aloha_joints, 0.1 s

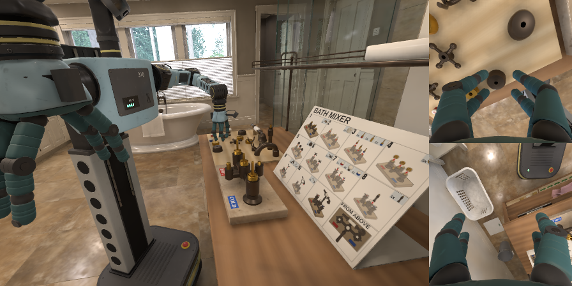R joints -36 85 63 115 -82 115 113, 344 -428 304, 0 0 -100, 0 100 0, 112, tips 19 -66 131, 19 66 131, -19 66 131, -19 -66 131. L joints 61 87 -78 134 77 -78 132, 332 303 97, 1 -1 -100, -11 -99 1, 38, tips 19 27 131, 19 -27 131, -19 -28 131, -19 27 131. Torso joints 650. Base. Camera 586 -578 416, -30 89 -36, 95 29 -7
[1.068, 1.516, -1.364, 2.341, 1.340, -1.368, 2.307, 0.34, 0.019, 0.027, 0.131, 0.019, -0.027, 0.131, -0.019, -0.028, 0.131, -0.019, 0.027, 0.131, -0.636, 1.484, 1.097, 2.015, -1.427, 2.014, 1.979, 1.00, 0.019, -0.066, 0.131, 0.019, 0.066, 0.131, -0.019, 0.066, 0.131, -0.019, -0.066, 0.131, 0.650, 0.000, 0.000, 0.000]

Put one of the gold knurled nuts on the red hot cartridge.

[0.983, 1.769, -1.431, 2.365, 1.322, -1.186, 2.282, 0.35, 0.019, 0.027, 0.131, 0.019, -0.027, 0.131, -0.019, -0.028, 0.131, -0.019, 0.027, 0.131, -0.637, 1.485, 1.096, 2.015, -1.428, 2.013, 1.979, 1.00, 0.019, -0.066, 0.131, 0.019, 0.066, 0.131, -0.019, 0.066, 0.131, -0.019, -0.066, 0.131, 0.650, 0.000, 0.000, 0.000]
